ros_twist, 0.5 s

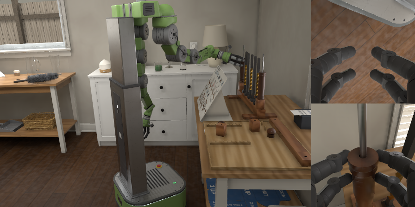R 754 -76 1026, 65 -69 -30, -73 -69 0, 29, tips 19 -22 145, 18 23 146, -18 24 146, -18 -23 146. L 75 288 459, -36 -2 -93, -88 -33 34, 20, tips 18 18 146, 18 -18 146, -18 -18 146, -18 18 146. Base. Camera -631 -1617 1402, 39 87 -31, 91 -42 -5

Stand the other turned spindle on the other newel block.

right_twist: {linear: {x: -0.001, y: -0.001, z: -0.015}, angular: {x: 0.00, y: 0.00, z: 0.00}}
right_gripper: {position: 0.015}
right_thumb: {thumb_x: -0.001, thumb_y: -0.040, thumb_z: 0.020}
right_index: {index_x: 0.004, index_y: 0.054, index_z: 0.032}
right_middle: {middle_x: 0.004, middle_y: 0.058, middle_z: 0.036}
right_ring: {ring_x: 0.004, ring_y: -0.058, ring_z: 0.038}
left_twist: {linear: {x: 0.000, y: 0.000, z: 0.000}, angular: {x: 0.00, y: 0.00, z: 0.00}}
left_gripper: {position: 0.020}
left_thumb: {thumb_x: 0.000, thumb_y: 0.000, thumb_z: 0.000}
left_index: {index_x: 0.000, index_y: 0.000, index_z: 0.000}
left_middle: {middle_x: 0.000, middle_y: 0.000, middle_z: 0.000}
left_ring: {ring_x: 0.000, ring_y: 0.000, ring_z: 0.000}
cmd_vel: {linear: {x: 0.000, y: 0.000}, angular: {z: 0.000}}
